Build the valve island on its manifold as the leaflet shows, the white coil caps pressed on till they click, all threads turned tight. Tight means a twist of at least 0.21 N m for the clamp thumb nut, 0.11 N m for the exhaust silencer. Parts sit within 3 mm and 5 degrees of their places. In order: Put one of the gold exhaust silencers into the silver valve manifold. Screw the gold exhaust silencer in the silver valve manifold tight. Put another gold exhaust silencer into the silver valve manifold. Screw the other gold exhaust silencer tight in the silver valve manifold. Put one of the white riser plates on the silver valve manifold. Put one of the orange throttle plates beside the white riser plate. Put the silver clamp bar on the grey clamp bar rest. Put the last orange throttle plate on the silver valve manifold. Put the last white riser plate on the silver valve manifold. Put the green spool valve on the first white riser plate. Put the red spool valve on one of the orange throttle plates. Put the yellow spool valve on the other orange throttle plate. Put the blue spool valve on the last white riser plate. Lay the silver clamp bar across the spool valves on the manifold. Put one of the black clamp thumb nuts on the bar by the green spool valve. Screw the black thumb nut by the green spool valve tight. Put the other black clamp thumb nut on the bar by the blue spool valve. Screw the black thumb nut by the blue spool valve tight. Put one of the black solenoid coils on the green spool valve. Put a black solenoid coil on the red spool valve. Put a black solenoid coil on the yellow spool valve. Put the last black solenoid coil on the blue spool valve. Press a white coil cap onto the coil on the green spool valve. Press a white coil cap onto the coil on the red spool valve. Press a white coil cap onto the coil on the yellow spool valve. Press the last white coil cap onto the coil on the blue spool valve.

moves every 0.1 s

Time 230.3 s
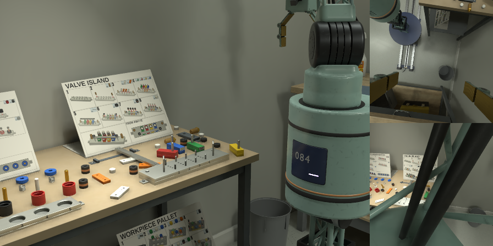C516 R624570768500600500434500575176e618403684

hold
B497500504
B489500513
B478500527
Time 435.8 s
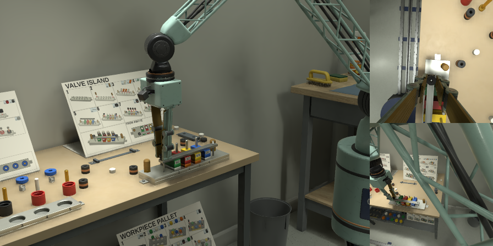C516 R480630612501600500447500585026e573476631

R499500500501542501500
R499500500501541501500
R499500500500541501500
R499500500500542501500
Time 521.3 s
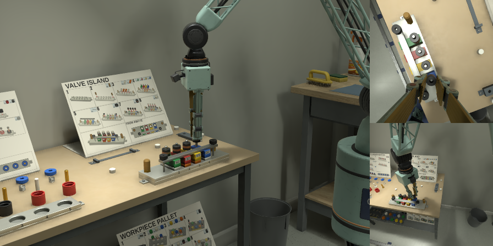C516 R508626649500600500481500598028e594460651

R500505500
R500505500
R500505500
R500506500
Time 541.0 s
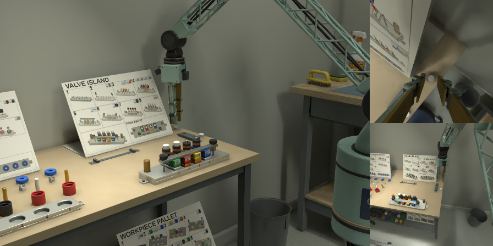C516 R487640749500600500532500595038e572486705

hold
R500503500
R501508500500501500500
R501513500
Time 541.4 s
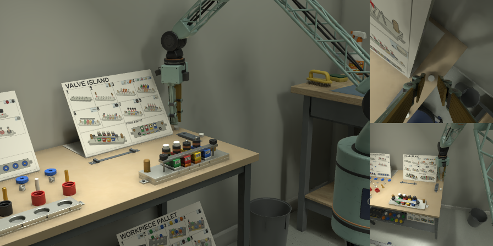C516 R487642749500600500533500595038e572487705

R501516500
R500514500
R500510500
hold
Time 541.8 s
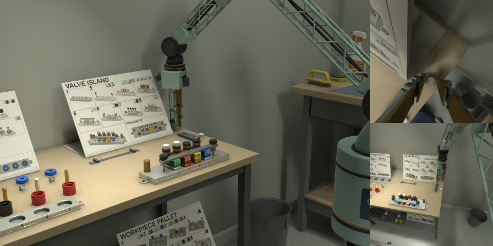C516 R487647749500600500533500594038e570489706

hold
hold
R500500500500500500462
hold
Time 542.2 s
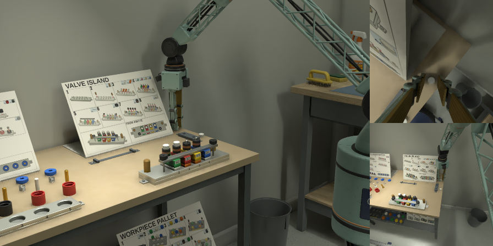C516 R487647749500600500533500594038e569489706

hold
hold
hold
hold
R500499500
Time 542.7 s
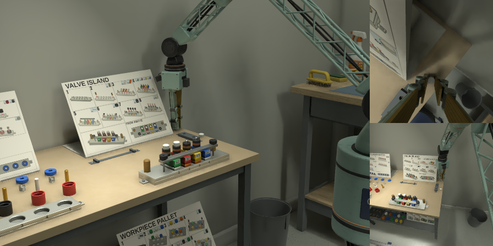C516 R487647749500600500533500594021e569489706

R500493500
R500483498
R501469490
R502461479500499500500
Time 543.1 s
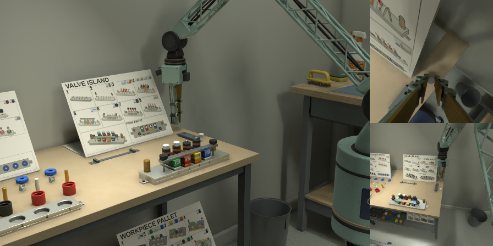C516 R487638746499600500533500594021e572486704

R504467462500495499500
R506481448500491499500
R506490440500490499500
R506492439499491499500
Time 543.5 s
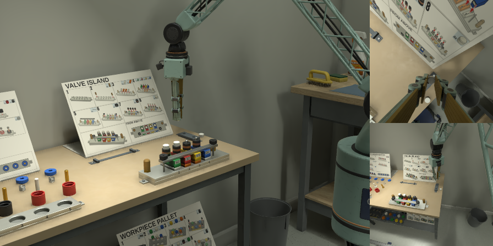C516 R490630724499600502522498598021e579476691

R505493439498491499500
R506494439498491499500
R507493439498491499500
R506493439498492499500
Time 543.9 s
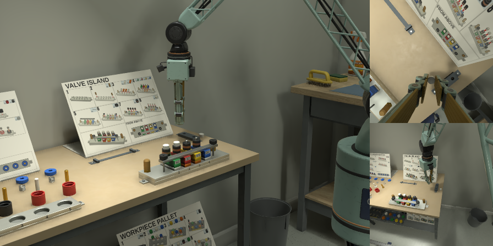C516 R492628702499600502510498599021e583470676

R506493439498492499500
R506493439498491499500
R506493438498491499500
R506494439498491499500
